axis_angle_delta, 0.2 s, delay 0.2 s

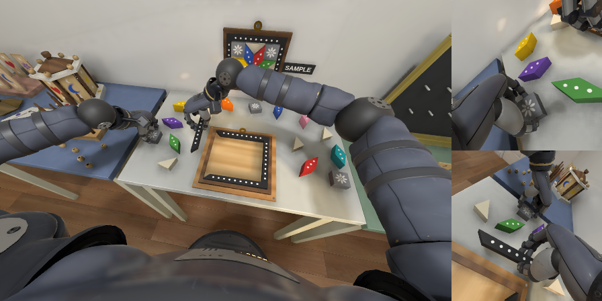R 492 161 74, 0 0 -100, 3 100 0, 14, tips 15 29 125, 24 58 126, 7 59 125, -10 40 57, -22 41 52. L 470 343 26, 0 0 -100, -100 5 0, 28, tips 15 -16 124, 15 -75 125, 6 -44 65, -10 -41 57, -21 -40 52. Base. Camera 121 12 491, 56 8 -83, 14 -99 0

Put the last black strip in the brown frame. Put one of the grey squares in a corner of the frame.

right position: -6.1 -4.8 -0.6; rotation: 0.18 0.23 -0.96 2.3; gripper: 0.0; thumb: 0.2 1.4 -0.4; index: -0.2 -0.9 -0.3; middle: -0.1 -0.5 -0.2; ring: 0.0 0.2 -0.1; little: 0.0 0.1 0.0
left position: 0.0 -0.1 0.1; rotation: 0.97 -0.12 -0.20 0.1; gripper: 1.3; thumb: 0.1 -1.3 -0.2; index: 0.1 1.3 -0.2; middle: 0.0 -0.1 -0.2; ring: 0.0 -0.1 -0.1; little: 0.0 -0.1 -0.1
base: 0.0 0.0 0.0
